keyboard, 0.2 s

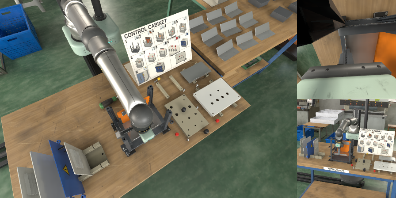R -14 662 175, 0 100 0, -53 0 85, 1. Base. Camera 750, 2 88 47, 100 -2 0

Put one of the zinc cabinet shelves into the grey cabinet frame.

> x1
